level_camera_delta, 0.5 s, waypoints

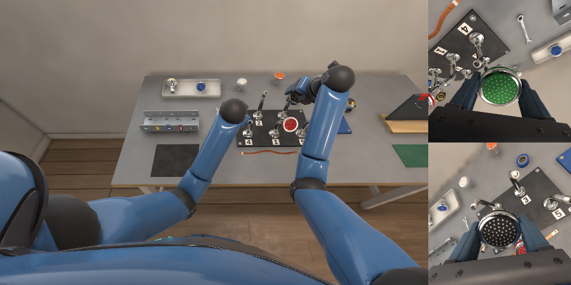R 319 494 542, -4 79 61, 89 30 -33, 64. L 96 553 498, 18 75 63, -71 -34 62, 64. Base. Camera 799, 0 84 55, 100 0 0

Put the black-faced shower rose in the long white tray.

R500500500500500500490 L500500500500500500490 B523503510
